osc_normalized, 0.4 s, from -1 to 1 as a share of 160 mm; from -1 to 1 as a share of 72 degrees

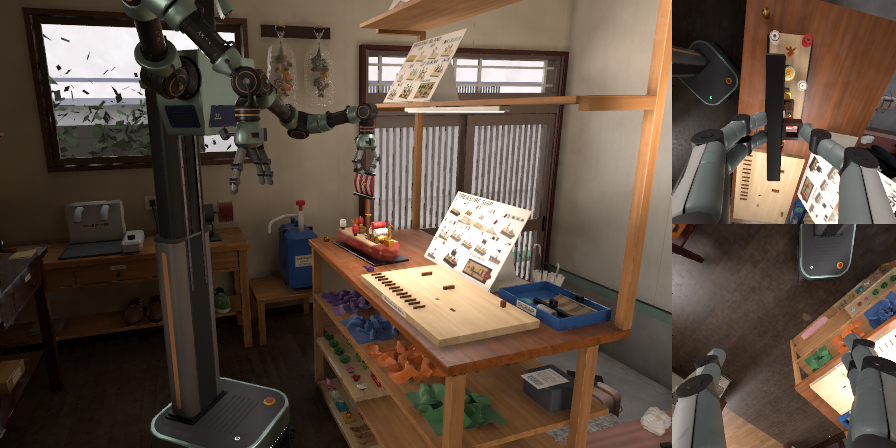R 411 -360 423, 0 0 -100, 0 100 0, 126, tips 0 -75 146, 12 74 147, -12 74 147. L 434 498 353, -1 1 -100, 66 75 0, 33, tips 0 25 145, 12 -25 146, -12 -24 146. Base. Camera 1013 -1340 593, -35 91 -24, 93 36 -1

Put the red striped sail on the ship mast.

[0.000, 0.000, 0.000, 0.000, 0.000, 0.000, -1.00, 0.000, 0.000, 0.000, 0.000, 0.000, 0.000, 0.000, 0.000, 0.000, -0.003, 0.011, -0.213, 0.000, -0.009, 0.010, 0.71, 0.000, 0.000, 0.000, 0.000, 0.000, 0.000, 0.000, 0.000, 0.000, 0.000, 0.000, 0.000]
